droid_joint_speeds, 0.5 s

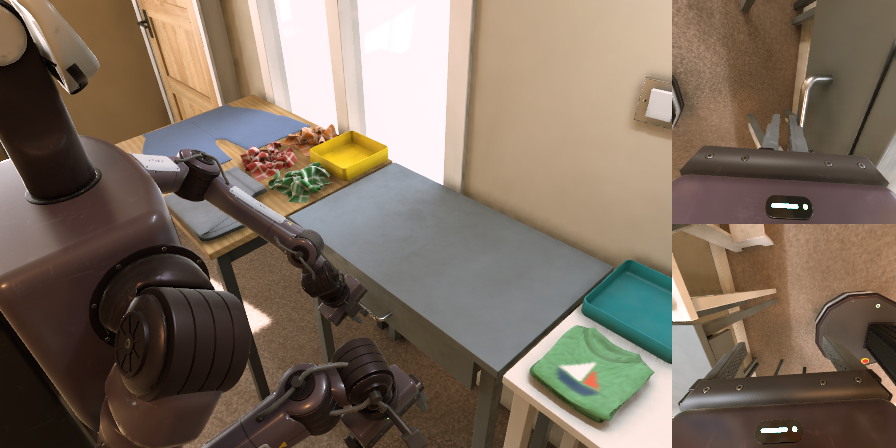R joints -38 -6 4 142 11 -90 -107, 305 -255 881, 24 0 -97, -97 1 -24, 110. L joints 58 28 -104 80 -31 -41 34, 522 101 707, 46 0 -89, 89 -2 46, 11. Torso joints 763. Base. Camera 23 -575 1613, 45 67 -59, 78 -62 -10

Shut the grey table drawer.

[0.00, 0.00, 0.00, 0.00, 0.00, 0.00, 0.00, 0.00, -0.03, 0.11, -0.02, 0.24, 0.04, -0.15, 0.05, 0.89, 0.000, 0.000, 0.000, 0.000]
